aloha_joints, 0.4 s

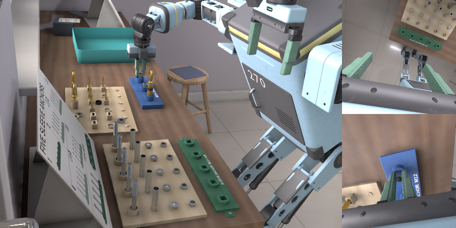R joints 126 98 -104 118 -95 82 -62, 351 -511 62, 0 -1 -100, -99 14 0, 14. L joints 24 137 39 108 143 -95 41, 368 278 419, 0 0 -100, 0 -100 0, 110. Torso joints 352. Base. Camera 907 907 689, -40 -79 -47, -91 41 9
[0.420, 2.391, 0.689, 1.893, 2.496, -1.661, 0.722, 1.00, 2.195, 1.714, -1.817, 2.055, -1.663, 1.436, -1.083, 0.13, 0.352, 0.000, 0.000, 0.000]

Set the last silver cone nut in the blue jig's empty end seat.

[0.420, 2.391, 0.689, 1.893, 2.496, -1.661, 0.722, 1.00, 2.185, 1.712, -1.820, 2.052, -1.668, 1.423, -1.083, 0.00, 0.352, 0.000, 0.000, 0.000]
